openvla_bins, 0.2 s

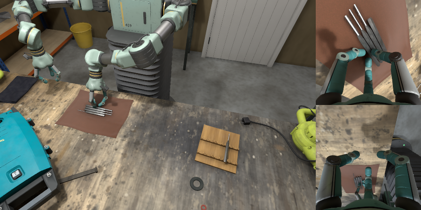R -554 -141 1030, -1 67 74, 71 -52 48, 48, tips 0 -32 147, 28 16 146, -28 16 146. L -321 -3 1033, -11 90 41, -23 38 -89, 17, tips 0 17 146, 14 -9 146, -14 -8 146. Base. Camera 787, 1 -67 -74

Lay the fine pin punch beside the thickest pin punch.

128 128 128 128 128 128 88 128 128 128 128 128 128 128 128 128 133 126 123 128 128 128 35 128 128 128 128 128 128 128 128 128 128 128 128
